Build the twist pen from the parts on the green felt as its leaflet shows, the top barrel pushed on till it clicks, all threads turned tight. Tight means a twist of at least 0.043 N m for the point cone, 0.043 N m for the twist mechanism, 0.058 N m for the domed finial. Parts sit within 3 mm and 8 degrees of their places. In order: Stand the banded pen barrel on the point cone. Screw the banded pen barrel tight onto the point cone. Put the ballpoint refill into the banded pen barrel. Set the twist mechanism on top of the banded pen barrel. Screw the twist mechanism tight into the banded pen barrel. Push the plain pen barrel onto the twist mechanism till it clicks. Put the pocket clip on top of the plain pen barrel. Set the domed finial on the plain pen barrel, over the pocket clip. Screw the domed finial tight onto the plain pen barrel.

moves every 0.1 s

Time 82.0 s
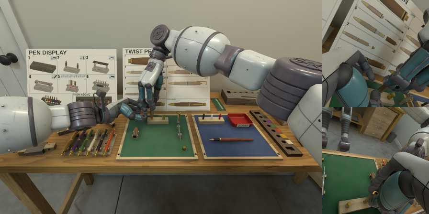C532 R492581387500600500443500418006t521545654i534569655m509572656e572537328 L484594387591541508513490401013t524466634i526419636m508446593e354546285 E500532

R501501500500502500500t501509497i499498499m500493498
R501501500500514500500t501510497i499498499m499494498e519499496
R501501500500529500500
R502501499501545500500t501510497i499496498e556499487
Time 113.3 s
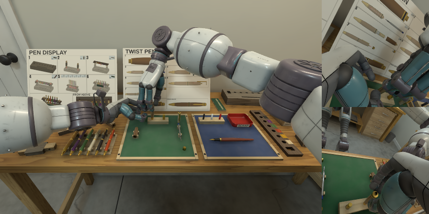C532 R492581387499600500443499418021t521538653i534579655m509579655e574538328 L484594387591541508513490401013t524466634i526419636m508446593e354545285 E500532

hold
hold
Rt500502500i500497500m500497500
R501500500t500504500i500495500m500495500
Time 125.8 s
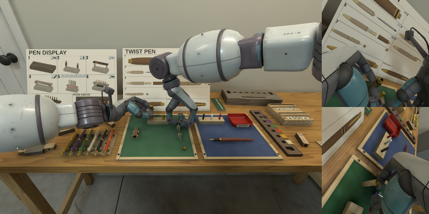C532 R518603378476593474597523490005t524540633i527576636m508554593e585514322 L491591387591541508513490401001t524459633i527429635m508446587e357547288 E500532

R499500500 Lt501497499i501503498m500500496
Lm500500496
R499501500 Lm500500496
Lm500499497
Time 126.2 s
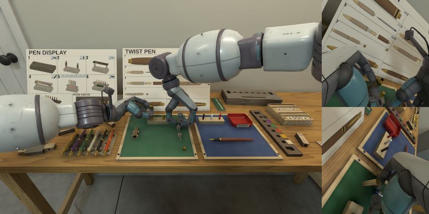C532 R518603378475593474597523490005t524540633i527576636m508554593e585514322 L491591387591541508513490401002t524459633i527428635m509446582e357547288 E500532

hold
hold
R500500500t500503500i500497500
Rt500505500i500495500 Lt501498499i500503499
Rt500505500i501495500 Lm500500501
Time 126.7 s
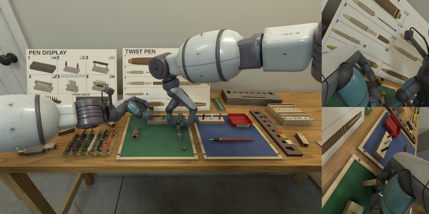C532 R518603378476593474597523490001t524543633i527574636m508554593e585514322 L491591387591541508513490401002t524459633i527428635m509445580e356547288 E500532

Rt500504500i501495500 Lm500500502
Rt500503500i501495500
Rt500503500i500495500
Rt500499500i500499500
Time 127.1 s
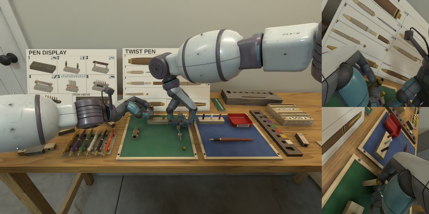C532 R518603378475593474597523490000t524546634i528569636m508554593e585514322 L491591387591541508513490401003t524459633i527428635m509445582e356547288 E500532

Rt500501499i500498498m500500499
Rt501503498i501496497m500500496
Rt501505497i501495497
R500499500m500500496
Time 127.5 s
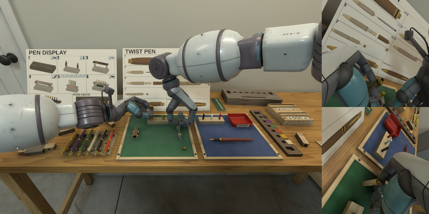C532 R518603378475593474597523490000t525547633i528568635m508554589e585514322 L491591387591541508513490401003t524459633i527428635m509445582e356547288 E500532

R500496500t500505498m500500496
R500492500i501495498m500500496
R500488498m500500496
R500483497501499501500m500500496e504489496
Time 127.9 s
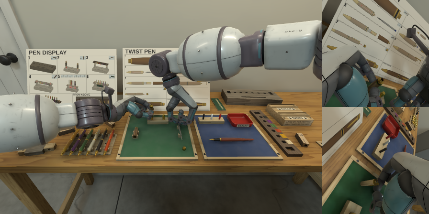C532 R518600377475593474597523490000t524547633i528567635m509554584e585513322 L491591387591541508513490401003t524459633i527428635m509445582e357547288 E500532

R500477495502498501500m500500496e505483494
R499470495506496504500
R497464495513492509500m500501497
R497461496520487513500
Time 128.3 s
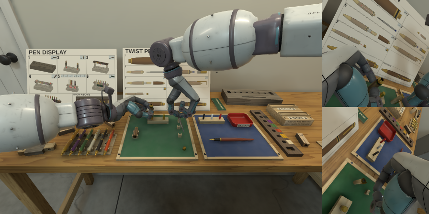C532 R517589376471594481596529498000t524548632i528566635m509555580e592505317 L491591387591541508513490401003t524459633i527428635m509445582e357547287 E500532

R497462496524484516500t501504498i500495497e551479470
R497464497525484517500
R497465497525484517500
R497467498525484517500
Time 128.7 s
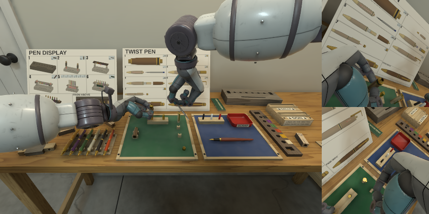C532 R515574376453588504585544531000t524548632i528566635m509555579e612499306 L491591387591541508513490401003t524459633i527428635m509445582e356547288 E500532

R496469499525484517500
R492471502525484517500e544515472 L500500500
R486476506525484517500e536519478
R479482510525484517500e528526486
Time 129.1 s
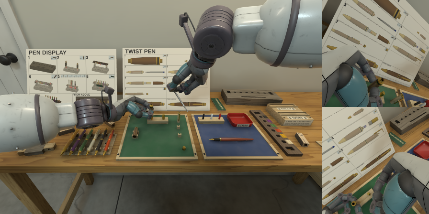C532 R510561377433572519564544563000t524548632i528566635m509555579e629504295 L491591387591541508513490401003t524460633i527428636m509445582e356547288 E500532

R473487514525484518500e521531493
R470491516526483518500e515537499
R469492518526483518500e508541505 L500501501
R469494517525484517500
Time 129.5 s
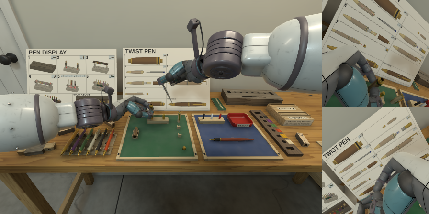C532 R498555383414547522538529588000t524548632i528566635m509555579e635516294 L491591387591541508513490401003t524460633i527428636m509445582e356547288 E500532

R471497516523486516500 L500500502
R477504513518489514500 L500501501
R488510508510494509500
R496512503504498504500 Lt500497499
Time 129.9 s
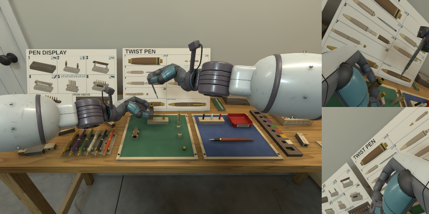C532 R489554387406528516520511597000t524548632i528566635m509555579e634535298 L491592387591541508513490401003t525460633i527428635m509445582e357547288 E500532

R500507501e501518500 Li501504498
L500500500m500500499
R500501501500500501500
Lt500496499
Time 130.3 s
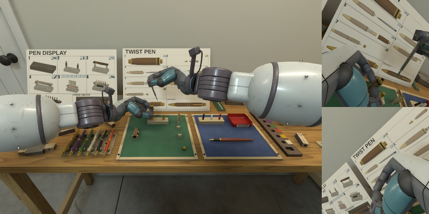C532 R489556388405527516520510598000t524548632i528566635m509555579e634539298 L491592387591541508513490401002t524460633i527429635m509445581e357547288 E500532

Lm500500499
R500501500501500502500 Lm500499498
R501502499501500504500e502519498
R501503498501500506500e504531496
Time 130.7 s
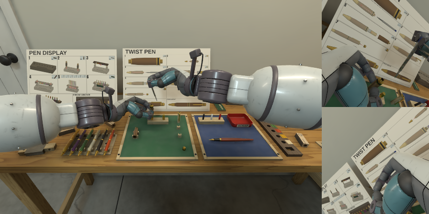C532 R489557387404524516519510598000t524548632i528566635m509555579e635543298 L491592387591541508513490401003t524459633i527429635m509444579e357547288 E500532

R501503498502500508500 Lt501496498
R501503498503499510500e501544494 Li500504498
R502503498503499510500
R502504498503500510500e498547492
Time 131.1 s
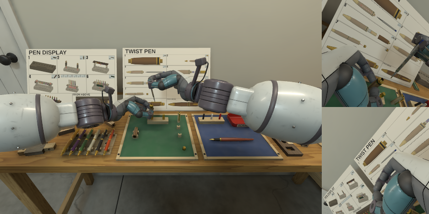C532 R489557386402514516517509598000t524548632i528566635m509555579e635557296 L491591387591541508513490401003t524459633i527429635m509444579e357547288 E500532

R501504498503500510500e496549491
R501505498502500510500e494551490
R502503498503500510500e492549489
R501503498502500509500e491544490
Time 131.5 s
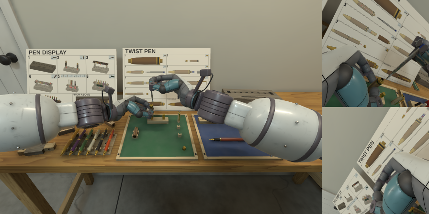C532 R489558385401500516516507598000t524548632i528566635m509555579e634575292 L491591387591541508513490401003t524459633i527429635m509444579e357547288 E500532

R501502499502500507500
R501502499501500505500t502505499
R500501499
hold
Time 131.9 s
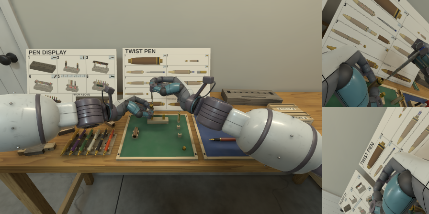C532 R490558385402493516515507599000t524548633i528566635m509555579e632585290 L491591387591541508513490401003t524459633i527429635m509444579e357547288 E500532

hold
hold
R499501501502500503500e492518497
R499502502503500505500e487532493
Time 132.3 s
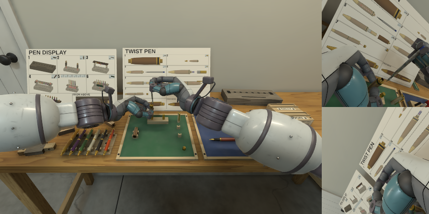C532 R490558385402491516515506599000t524548633i528567635m509555579e631587289 L491591387591541508513490401003t524459633i527429635m509444579e357547288 E500532

R499504502503500505500
R500503502502500504500e490524494
R500504501e493517495
R500505500e495513496
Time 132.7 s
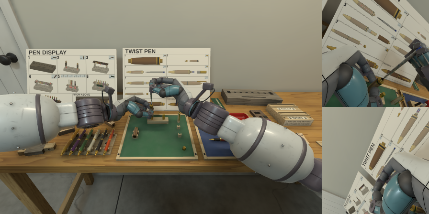C532 R490559386402486515515504599000t524548633i528567635m509555579e627596287 L491591387591541508513490401003t524459633i527429635m509444579e357547288 E500532

R500502500e497507498
Re498503499
hold
hold
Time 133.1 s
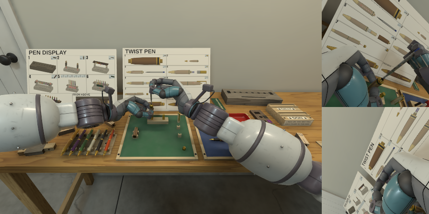C532 R489560386402486515515504599000t524548633i528567635m509555579e626598286 L491591387591541508513490401003t524459633i527429635m509444579e357547288 E500532

hold
hold
Re505489503
Re509481506
